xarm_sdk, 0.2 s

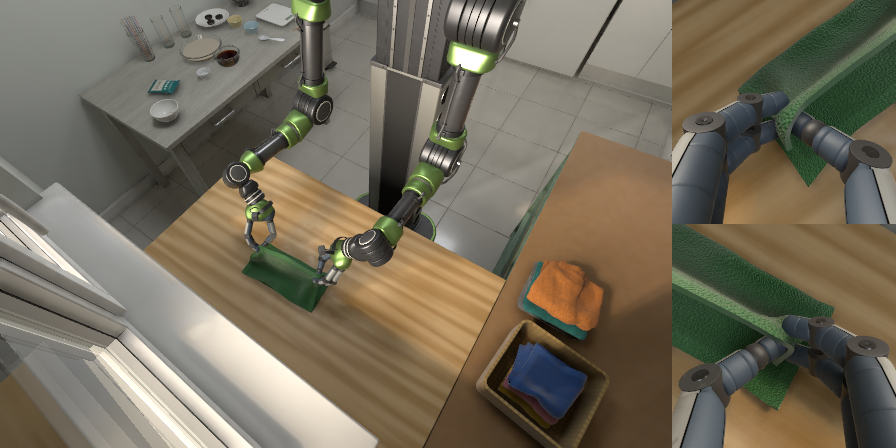R 563 -144 871, 63 32 -70, 59 -79 17, 0, tips 0 -6 143, 12 7 145, -12 7 145. L 549 79 874, 63 -33 -70, -61 -77 -18, 0, tips 0 7 143, 12 -5 145, -12 -6 145. Base. Camera 820 407 1833, -40 -35 -85, -57 82 -7
right.set_servo_cartesian([563.4, -143.7, 870.8, 166.4, -43.7, 46.4])
right.set_gripper_position(0)
right.move_thumb(0.0, -5.5, 142.8)
right.move_index(11.5, 7.4, 145.3)
right.move_middle(-11.5, 6.5, 144.8)
left.set_servo_cartesian([548.8, 78.5, 874.0, -166.0, -43.5, -47.8])
left.set_gripper_position(0)
left.move_thumb(0.0, 7.0, 142.6)
left.move_index(11.5, -5.2, 145.2)
left.move_middle(-11.5, -5.6, 144.8)
base.move(0.0, 0.0, 0.0)

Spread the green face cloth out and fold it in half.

right.set_servo_cartesian([554.6, -145.1, 857.2, 163.7, -43.8, 48.8])
right.move_thumb(0.0, 10.4, 133.8)
right.move_index(11.5, -6.6, 139.2)
right.move_middle(-11.5, -5.4, 139.1)
left.set_servo_cartesian([537.8, 77.7, 859.5, -163.9, -43.7, -49.8])
left.move_thumb(0.0, -7.7, 134.8)
left.move_index(11.5, 8.1, 138.5)
left.move_middle(-11.5, 6.9, 138.7)
